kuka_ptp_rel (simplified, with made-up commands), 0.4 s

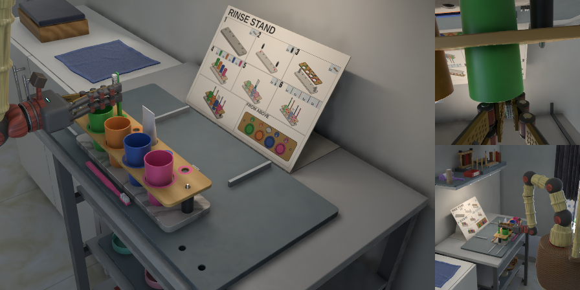R joints 47 25 51 116 153 101 -4, 481 -296 992, 94 -34 -1, 34 94 4, 9. Torso joints 262. Base. Camera -259 -968 1519, 73 39 -56, 49 -87 5

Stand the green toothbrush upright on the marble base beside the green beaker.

GRIP(22.0)
